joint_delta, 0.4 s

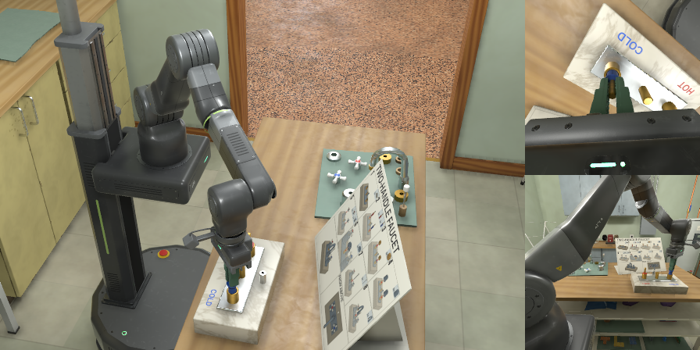R joints 50 54 56 0 71 -90, 420 -535 128, 0 0 -100, -64 77 0, 9. Torso joints 503. Base. Camera 710 -1483 1171, -18 77 -61, 98 22 0

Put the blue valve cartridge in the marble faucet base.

R500514511500474500492 B500500500
